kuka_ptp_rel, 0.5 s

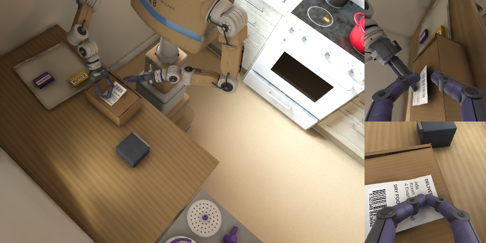R joints 37 17 -49 74 -55 -22 120, 423 -23 114, 19 63 -75, 97 -26 3, 0, tips 0 -6 145, 0 4 146. L joints 2 27 -70 104 17 -13 38, 299 -10 139, 61 -72 -33, -50 -2 -87, 16, tips 0 17 146, 0 -15 147. Torso joints 708. Base. Camera 828 541 1286, -42 -16 -89, -63 76 16

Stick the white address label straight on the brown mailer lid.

R: PTP_REL {A1 -0.25, A2 0.54, A3 0.77, A4 4.17, A5 -1.92, A6 -2.09, A7 3.14}
L: PTP_REL {A1 -3.48, A2 6.38, A3 0.26, A4 7.57, A5 1.51, A6 -0.18, A7 -1.18}
